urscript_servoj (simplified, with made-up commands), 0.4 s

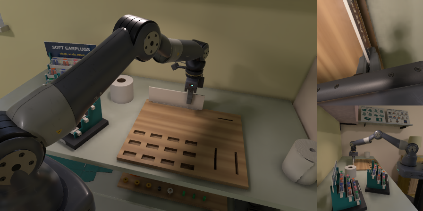R joints 9 75 30 0 75 -116, 713 -108 801, 0 0 -100, 96 29 0, 3. Torso joints 463. Base. Camera -40 -365 1320, 72 39 -58, 50 -86 5
servoj([0.1655, 1.3092, 0.5238, 0.0049, 1.3084, -2.0309])
rq_move(247)
set_torso([0.463])
set_base([0.000, 0.000, 0.0000])

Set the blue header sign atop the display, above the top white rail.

servoj([0.1652, 1.2888, 0.5182, 0.0051, 1.3327, -2.0302])
rq_move(244)
set_base([0.000, 0.000, 0.0001])
